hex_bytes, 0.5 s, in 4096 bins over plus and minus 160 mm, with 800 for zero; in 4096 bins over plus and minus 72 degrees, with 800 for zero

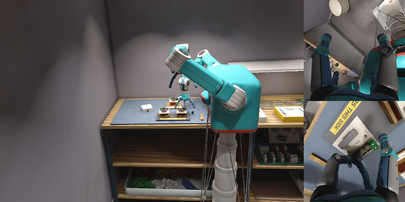R 212 779 1770, 1 100 4, 12 -4 99, 10, tips 0 -10 120, 75 0 122, 0 13 122, -76 0 122. L 147 438 1301, -6 87 -49, 10 50 86, 126, tips 0 73 123, 73 0 123, 0 -73 123, -73 0 123. Base. Camera 864, -3 37 93, 100 7 0

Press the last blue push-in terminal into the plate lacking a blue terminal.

7F680484B7F87FB80CFFC8008087EB8008008008008058178008008007FC7FF800800800800000800800800800800800800800800800800800800800800
